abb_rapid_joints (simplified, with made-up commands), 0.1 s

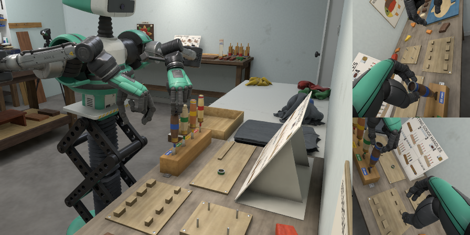R joints 66 95 -49 109 109 -65 -21, 437 -384 255, 0 0 -100, 82 57 0, 34, tips 15 22 125, 24 71 126, 6 71 126, -10 41 66, -21 39 59. L joints 90 8 -76 93 65 -72 35, 451 -171 226, 0 0 -100, -65 76 0, 21, tips 15 -29 125, 25 -65 126, 5 -65 125, -10 -42 56, -22 -41 51. Torso joints 276. Base. Camera 901 -1038 524, -43 84 -32, 89 45 0
T_ROB_R: MoveAbsJ [65.7,95.2,-49.0,109.4,109.0,-65.3,-21.0], v10, fine, tool0;
T_ROB_R: g_MoveTo 34.0;
T_ROB_R: Set_thumb [14.5,22.1,124.6];
T_ROB_R: Set_index [23.9,71.1,125.9];
T_ROB_R: Set_middle [5.9,71.1,125.6];
T_ROB_R: Set_ring [-9.5,40.5,65.6];
T_ROB_R: Set_little [-20.9,38.7,59.3];
T_ROB_L: MoveAbsJ [89.8,8.1,-76.5,92.5,64.8,-71.8,34.6], v10, fine, tool0;
T_ROB_L: g_MoveTo 20.8;
T_ROB_L: Set_thumb [15.1,-29.1,124.9];
T_ROB_L: Set_index [24.8,-64.6,125.7];
T_ROB_L: Set_middle [5.3,-65.1,125.3];
T_ROB_L: Set_ring [-10.1,-42.1,56.1];
T_ROB_L: Set_little [-22.4,-41.0,51.2];
Set_torso [276.4];
Set_base [0.0,0.0,0.0];

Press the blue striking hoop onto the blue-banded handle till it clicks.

T_ROB_R: g_MoveTo 33.9;
T_ROB_R: Set_thumb [14.7,22.0,124.6];
T_ROB_R: Set_index [23.8,71.1,125.9];
T_ROB_R: Set_middle [5.8,71.1,125.5];
T_ROB_R: Set_ring [-9.5,40.7,65.7];
T_ROB_R: Set_little [-20.6,38.7,59.3];
T_ROB_L: MoveAbsJ [90.6,7.7,-75.7,92.1,65.6,-72.6,34.4], v80, fine, tool0;
T_ROB_L: g_MoveTo 24.4;
T_ROB_L: Set_thumb [15.1,-27.1,124.9];
T_ROB_L: Set_index [24.8,-67.6,125.7];
T_ROB_L: Set_middle [5.4,-67.1,125.3];
T_ROB_L: Set_ring [-10.2,-42.1,55.8];
T_ROB_L: Set_little [-22.0,-41.0,51.4];
